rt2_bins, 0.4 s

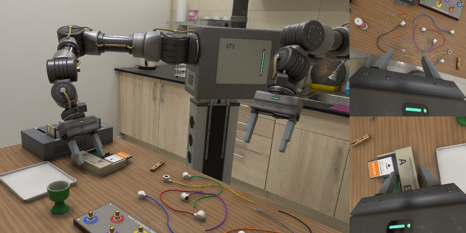R 319 -563 36, 45 36 -82, 62 -78 0, 65. L 577 -150 165, 32 -39 -86, -78 -62 0, 77. Camera 1181 -541 414, -93 25 -28, 24 97 5

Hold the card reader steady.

0 128 129 126 129 128 128 198 128 128 128 128 128 128 77
